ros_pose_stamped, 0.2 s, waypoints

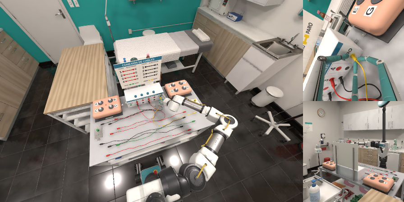R 724 -295 63, 77 8 -63, -63 -6 -77, 26, tips 0 -24 199, 10 16 200, -10 13 200. Base. Camera 150 -28 968, 53 -14 -84, -27 -96 0
pose: {position: {x: 0.7240, y: -0.2948, z: 0.0626}, orientation: {x: -0.670, y: 0.606, z: -0.288, w: 0.318}}
gripper: {position: 0.0265}
thumb: {thumb_x: 0.0000, thumb_y: -0.0236, thumb_z: 0.1990}
index: {index_x: 0.0100, index_y: 0.0158, index_z: 0.2002}
middle: {middle_x: -0.0097, middle_y: 0.0134, middle_z: 0.2003}
base: {forward: 0.0000, left: 0.0000, turn_left: 0.000}

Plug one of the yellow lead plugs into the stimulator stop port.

pose: {position: {x: 0.7082, y: -0.2942, z: 0.0680}, orientation: {x: -0.669, y: 0.605, z: -0.289, w: 0.319}}
gripper: {position: 0.0281}
thumb: {thumb_x: 0.0000, thumb_y: -0.0236, thumb_z: 0.2000}
index: {index_x: 0.0103, index_y: 0.0154, index_z: 0.2002}
middle: {middle_x: -0.0105, middle_y: 0.0138, middle_z: 0.2003}
base: {forward: -0.0001, left: -0.0001, turn_left: 0.000}
